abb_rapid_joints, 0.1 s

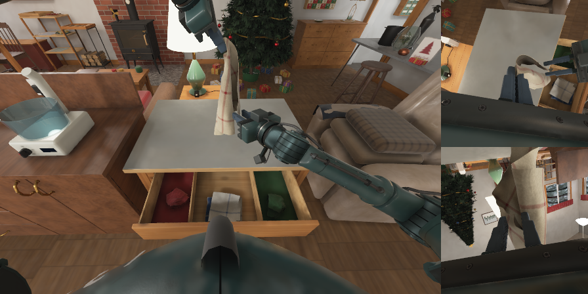R joints 44 40 -57 120 2 -47 56, 547 -63 1026, 88 44 -19, -45 89 -1, 24. L joints 122 20 -103 73 -63 58 -37, 590 -4 1210, 42 -49 -76, -90 -14 -41, 2. Torso joints 389. Base. Head 0 45. Camera 111 0 1319, 71 0 -71, 0 -100 0
T_ROB_R: MoveAbsJ [44.0,39.8,-57.1,120.4,1.6,-47.3,56.0], vmax, fine, tool0;
T_ROB_R: g_MoveTo 23.5;
T_ROB_L: MoveAbsJ [122.1,20.3,-102.8,73.5,-63.0,57.5,-36.6], vmax, fine, tool0;
T_ROB_L: g_MoveTo 1.8;
Set_torso [389.2];
Set_base [0.0,0.0,0.0];
Set_head [0.0,45.1];

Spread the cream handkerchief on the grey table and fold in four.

T_ROB_R: g_MoveTo 0.0;
T_ROB_L: MoveAbsJ [122.1,20.3,-102.8,73.4,-63.0,57.6,-36.7], vmax, fine, tool0;
T_ROB_L: g_MoveTo 0.0;
Set_base [-0.1,0.0,0.0];
